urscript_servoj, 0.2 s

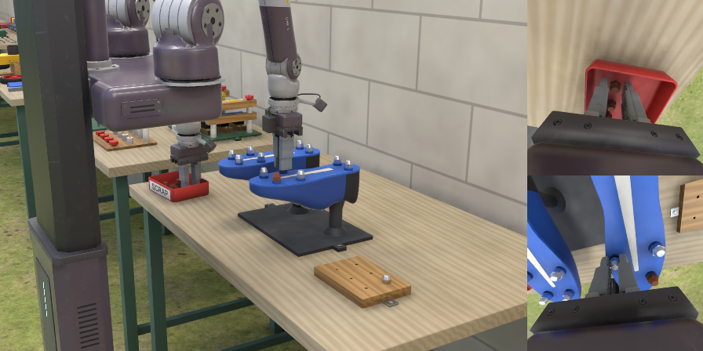R joints -27 18 66 80 1 15 -151, 342 -45 193, 0 0 -100, -5 -100 0, 16. L joints 40 58 58 64 -8 0 66, 290 381 27, 0 0 -100, -99 -13 0, 26. Torso joints 915. Base. Camera -439 -1363 641, 46 84 -30, 87 -49 -1
servoj([-0.4667, 0.3209, 1.1594, 1.3958, 0.0165, 0.2677, -2.6362]) # right
rq_move(211) # right
servoj([0.6956, 1.0154, 1.0084, 1.1162, -0.1429, -0.0029, 1.1480]) # left
rq_move(185) # left
set_torso([0.915])
set_base([0.000, 0.000, 0.0000])

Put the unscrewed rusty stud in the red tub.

servoj([-0.4665, 0.3395, 1.1434, 1.4033, 0.0195, 0.2566, -2.0982]) # right
rq_move(223) # right
servoj([0.6951, 0.9384, 1.0171, 1.1825, -0.1398, -0.0003, 1.1453]) # left
set_base([0.000, 0.000, 0.0001])
